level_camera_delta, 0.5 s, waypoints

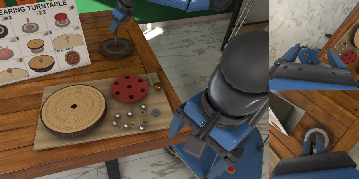R -101 465 880, -43 88 22, 44 0 90, 17. L 114 373 203, -13 99 2, -62 -10 78, 94. Base. Camera 584, -1 70 71, 100 1 0

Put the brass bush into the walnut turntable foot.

R500506501500500500494 L500500500 B500500500
